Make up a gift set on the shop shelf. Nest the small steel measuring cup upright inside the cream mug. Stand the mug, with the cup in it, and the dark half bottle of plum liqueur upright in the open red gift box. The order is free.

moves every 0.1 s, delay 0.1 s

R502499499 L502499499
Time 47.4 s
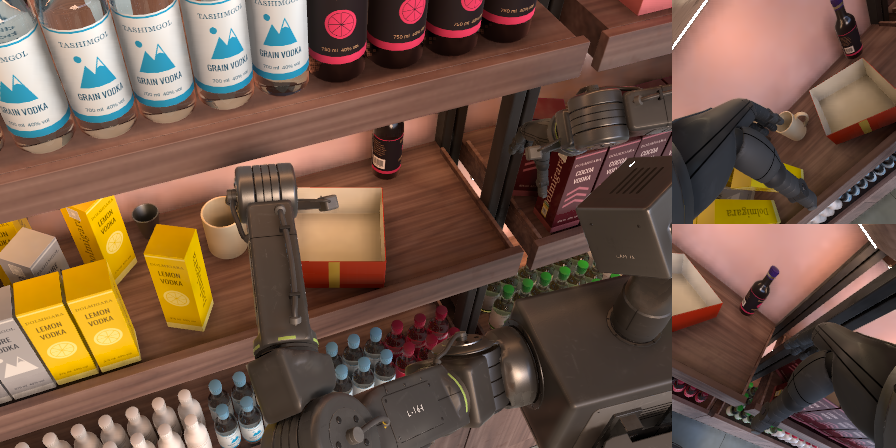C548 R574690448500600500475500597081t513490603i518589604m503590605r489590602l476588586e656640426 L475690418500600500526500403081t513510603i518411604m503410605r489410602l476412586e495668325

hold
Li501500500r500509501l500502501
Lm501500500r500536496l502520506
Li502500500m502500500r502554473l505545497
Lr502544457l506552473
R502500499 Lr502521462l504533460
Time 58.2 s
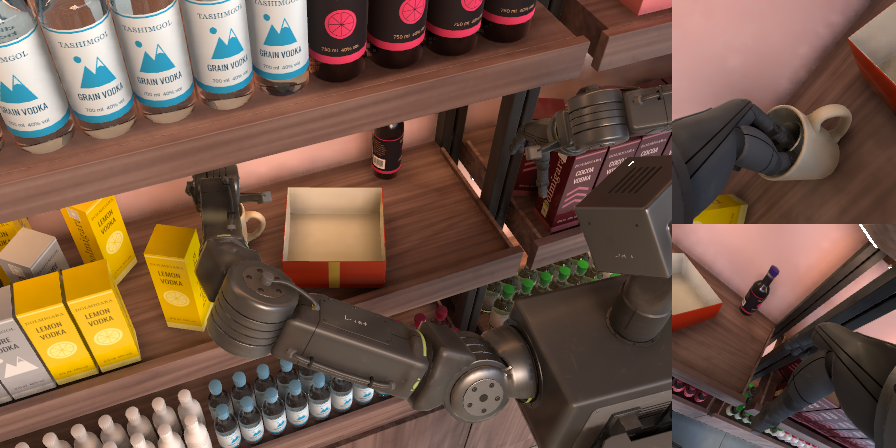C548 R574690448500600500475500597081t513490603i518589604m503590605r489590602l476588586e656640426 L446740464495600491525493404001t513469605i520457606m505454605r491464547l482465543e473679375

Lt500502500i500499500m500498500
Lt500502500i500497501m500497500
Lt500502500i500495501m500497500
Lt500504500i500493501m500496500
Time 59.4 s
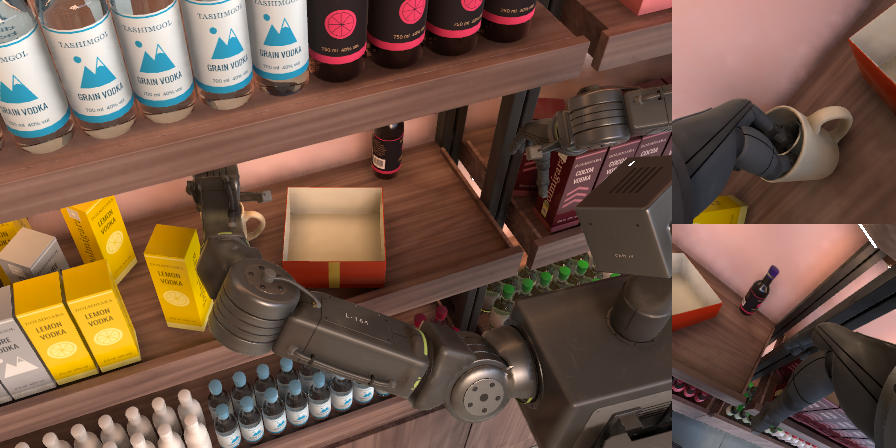C548 R574690448500600500475500597081t513490603i518589604m503590605r489590602l476588586e656640426 L446739464495599491526493404004t513470603i519456606m505452604r491464547l482465543e473678375

L501488498t501512502m500490502
L502482499501500500500t501513502m500489502
L502475500502500498500t501513502m500489502
L503471501504500496500t501513502m500490502
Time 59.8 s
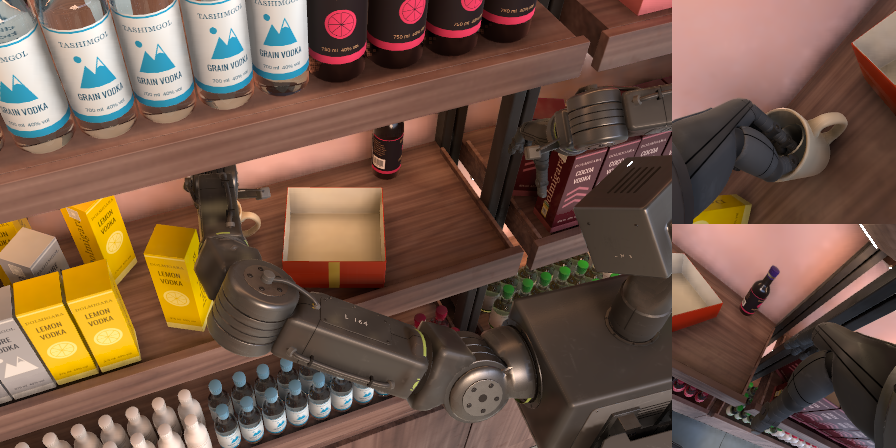C548 R573690448500600500475500597081t513490603i518589604m503590605r489590602l476588586e656640426 L446735464495600492526493404016t513478604i519456606m505444606r491464547l482465543e474678374

L502473503506500493500m500502500
L501477504508499491500t500501501m500507499
L500483505507499491500t499494500i501494500m500508499r500500501l500500501
L500489504506499493500t499489500i501490501m501505499r500500503l501502502
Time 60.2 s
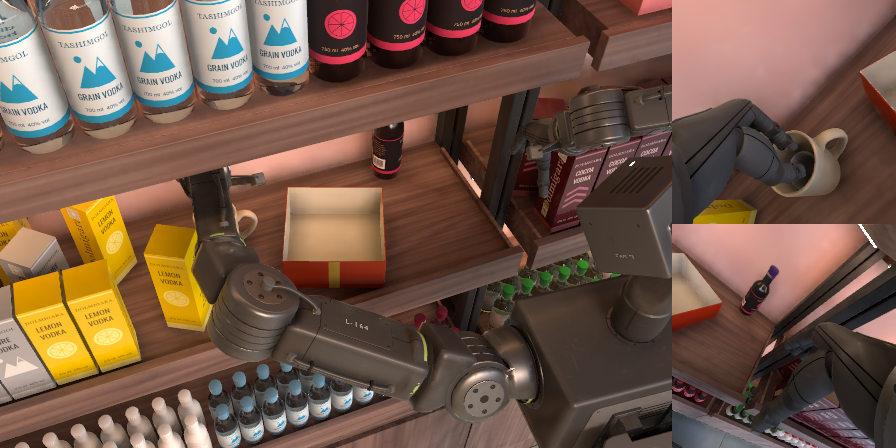C548 R574690448500600500475500597081t513490603i518589604m503590605r489590602l476588586e656640426 L446728466504600499526498403018t513482605i519455606m505448606r491464547l482465543e473679373

L501493503504500495500t499490499i501493499r500501503l500502504
Li501495499r500502505l500501503
Lr500502504l500500502
Li501499499r500500503l500499503
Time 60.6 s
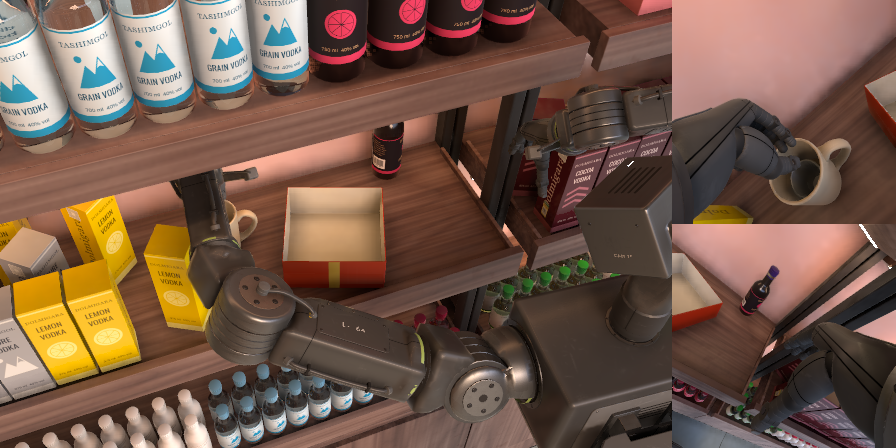C548 R574690448500600500475500597081t513490603i518589604m503590605r489590602l476588586e656640426 L446726467508600502526500403011t513473605i520449606m506450605r491466552l481467547e472680373

Lr500500502
Lr500500502l501500501
Ll501500501
hold
Li500498500l500500501
Lt500511502i501485501m500492501r500500503
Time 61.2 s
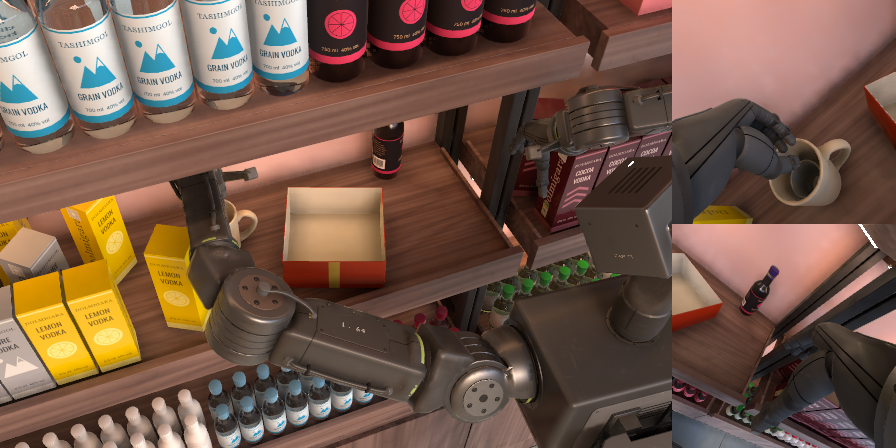C548 R574690448500600500475500597081t513490603i518589604m503590605r489590602l476588586e656640426 L446726467508600502526500403010t513472604i520449605m506450605r491466555l482466549e472680373

Lt499532500i501464498m500473501r499496520l501501509
Lt499547492i499453490m499457495r498469540l498490530
Lt499546484i498457484m498451486r496434533l494457536
Lt499531485i496473486r499429511l489431513
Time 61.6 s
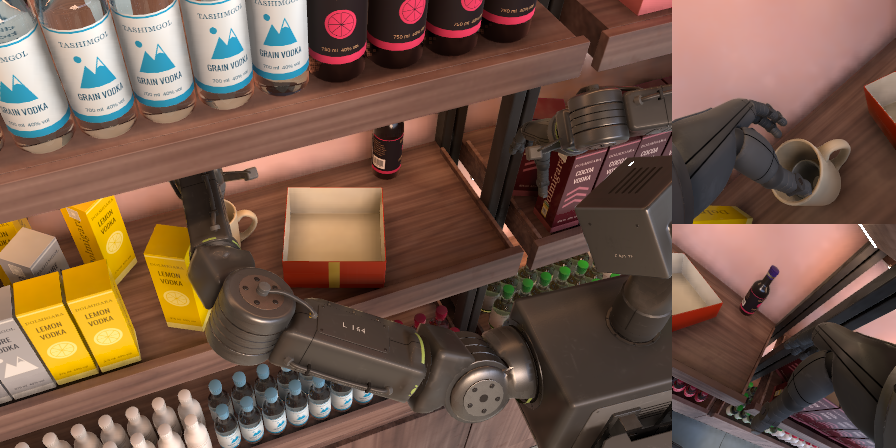C548 R574690448500600500475500597081t513490603i518589604m503590605r489590602l476588586e656640426 L446726467508600502526500403081t512516600i520402598m505408602r490439596l480457580e472680373

Lt501515490l492441494
Lm499493495l498469485
Lt501502496i500499499r501493496l502491492
Lt501496503i500506504m500505504r500504504l504507506
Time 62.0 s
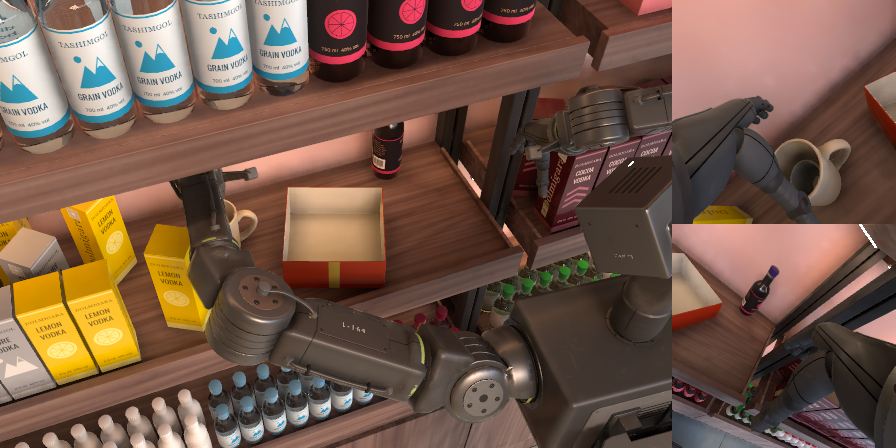C548 R574690448500600500475500597081t513490603i518589604m503590605r489590602l476588586e656640426 L446726467508600502526500403081t512531590i517390590m503390591r489391588l473398574e472680373

L501500498t500490508i500512509m500512509r500510509l503511509
L500502498t500489508i500512509m500512509r500511509
L498504497t500491506i500512508m500511507r500512508
L496507496i500506503m500505503r500506504
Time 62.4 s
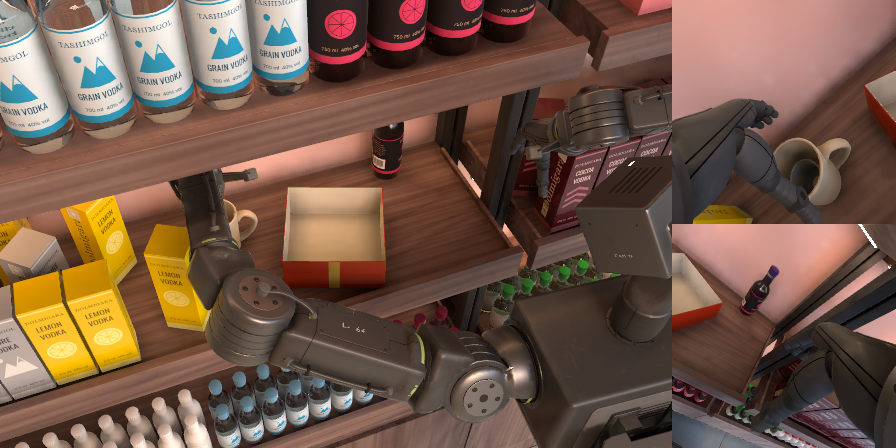C548 R574690448500600500475500597081t513490603i518589604m503590605r489590602l476588586e656640426 L446727467508600502526500403081t513520598i518403600m503403601r490402598l477411585e472681373

L495510495t500496502i500505502m500504502r500505502
L495513495t500496502i500502501r500502501
L495515496t500499500i500504502m500503501
L497515497t500506496i500498499m500500501l499502501
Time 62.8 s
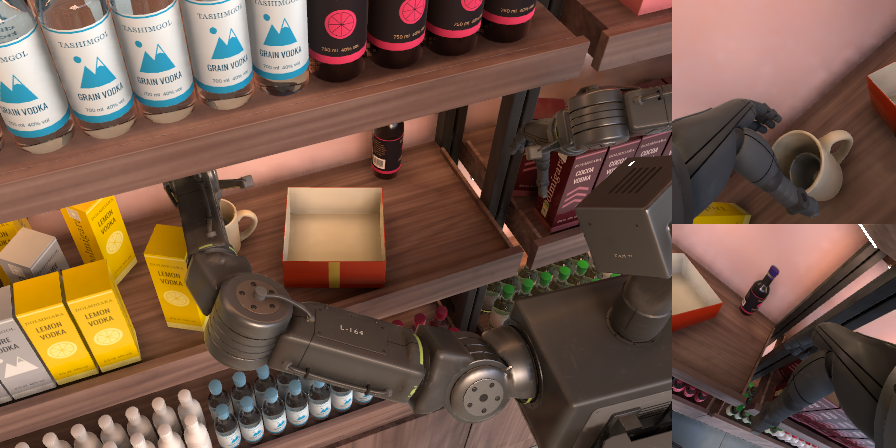C548 R574690448500600500475500597081t513490603i518589604m503590605r489590602l476588586e656640426 L444731466508600502526500403081t513515601i517408602m503407603r490406600l477411585e471683372

L498514498t500500501i500503502m500504502r500505502l500505503
L500512498t500496502m500504502l500505503
L501509498t500497501m500505501r500505501l500505502
L502506499t500496502i500504502m500505501r500505500l500504502
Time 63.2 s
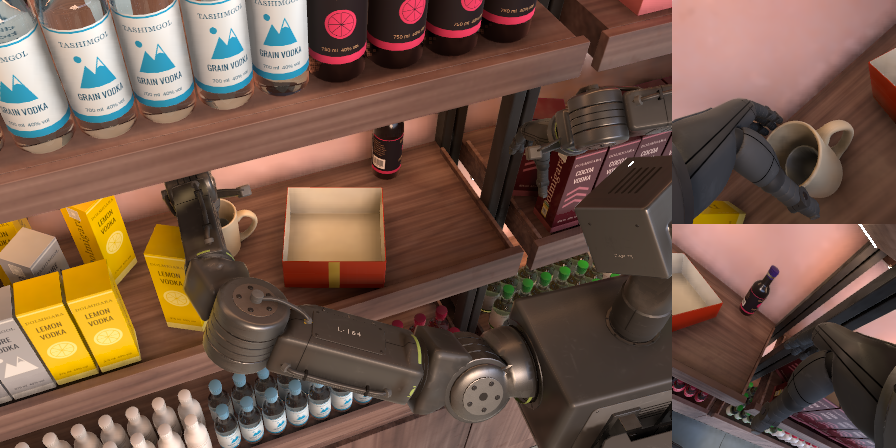C548 R574690448500600500475500597081t513490603i518589604m503590605r489590602l476588586e656640426 L443735465508600502526500403081t513515601i517410604m503411605r490411602l477417589e471685372

Lt500495502i500504501m500506500r500505500
Lm500506500r500506500l500503501
Lt500494502i500503501m500505500r500506500l500503501
Lt500495501i500507500m500505500r500506500l500503501
